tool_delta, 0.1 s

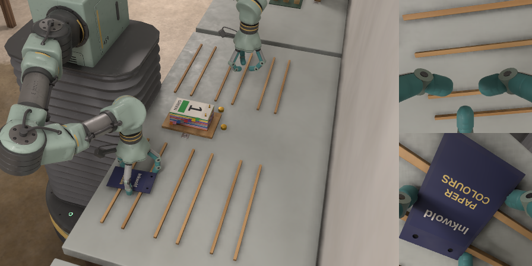R -162 953 824, 0 100 0, 20 0 98, 97, tips 0 -61 147, 45 27 147, -48 28 147. L 172 868 1235, 0 100 0, -11 0 99, 30, tips 0 23 132, 20 -11 132, -20 -12 132. Base. Camera 968, 1 69 72, 100 -2 0

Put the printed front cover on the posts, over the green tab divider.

R501499501500500500486t500502500i501499500m502498500 L500500500500500500499t500499500i500500500m500501500 B500500500
